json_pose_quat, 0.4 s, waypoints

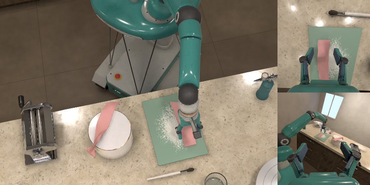R 257 -72 1247, 34 94 -7, 90 -30 33, 96. L 544 585 975, 18 18 -97, 72 -69 0, 61. Camera 1045 783 2448, -33 -28 -90, -55 83 -5
{"right": {"position": [0.257, -0.072, 1.247], "rotation": [0.293, -0.519, -0.516, -0.616], "gripper": 0.096}, "left": {"position": [0.544, 0.585, 0.975], "rotation": [0.050, -0.912, -0.390, -0.118], "gripper": 0.061}}

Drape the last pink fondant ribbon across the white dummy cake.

{"left": {"position": [0.542, 0.584, 0.941], "rotation": [0.026, -0.918, -0.392, -0.059]}}
